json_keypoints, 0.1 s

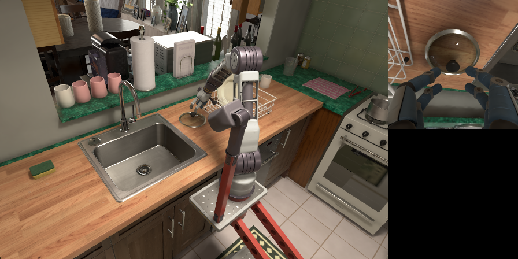R 806 -176 116, 40 11 -91, -26 97 1, 46, tips 18 -31 147, 18 31 146, -18 31 146, -18 -31 147. Base. Camera -150 715 920, 59 -54 -60, -64 -77 7
{"arm": {"points": [757.9, -189.5, 225.3, 814.3, -207.9, 115.9, 797.2, -143.8, 116.4], "thumb": [18.5, -31.0, 146.5], "index": [18.4, 31.4, 146.4], "middle": [-18.4, 31.3, 146.1], "ring": [-18.4, -31.3, 146.5]}, "base": [0.0, 0.0, 0.000]}

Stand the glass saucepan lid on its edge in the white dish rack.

{"arm": {"points": [758.5, -189.6, 223.6, 815.0, -207.7, 114.2, 797.9, -143.9, 114.7], "thumb": [18.6, -31.6, 146.7], "index": [18.4, 31.3, 146.5], "middle": [-18.4, 31.5, 145.9], "ring": [-18.4, -32.0, 146.4]}}
